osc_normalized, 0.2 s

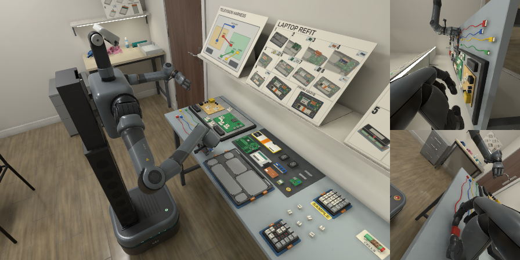R 408 -235 6, 14 8 -99, 6 99 9, 9, tips 17 28 108, 25 62 109, 6 45 64, -14 43 56. L 602 305 113, 70 -30 -64, 24 95 -19, 11, tips 17 -27 108, 26 -66 109, 6 -43 75, -13 -41 67. Base. Camera -11 -1042 877, 33 71 -62, 89 -46 -6

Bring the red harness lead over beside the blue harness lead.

[0.000, 0.000, 0.000, 0.000, 0.000, 0.000, 1.00, 0.000, 0.000, 0.000, 0.000, 0.000, 0.000, 0.000, 0.000, 0.000, 0.000, 0.000, 0.000, 0.000, 0.000, 0.000, 0.000, 0.000, 0.000, 0.76, 0.000, 0.000, 0.000, 0.000, 0.000, 0.000, 0.000, 0.000, 0.000, 0.000, 0.000, 0.000, 0.000, 0.000, 0.000]
